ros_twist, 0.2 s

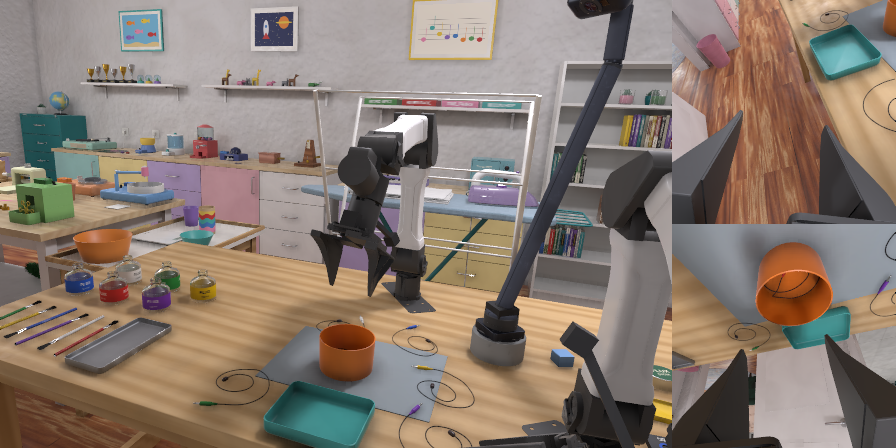R 294 -38 148, 36 31 -88, -72 70 -4, 75. L 287 374 135, 71 -56 -42, -70 -55 -45, 75. Camera 532 699 448, -26 -94 -24, -97 26 4

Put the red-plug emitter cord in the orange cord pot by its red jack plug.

right_twist: {linear: {x: -0.059, y: -0.165, z: 0.104}, angular: {x: 0.14, y: -0.10, z: 0.28}}
right_gripper: {position: 0.075}
left_twist: {linear: {x: 0.000, y: 0.000, z: 0.000}, angular: {x: 0.00, y: 0.00, z: 0.00}}
left_gripper: {position: 0.075}
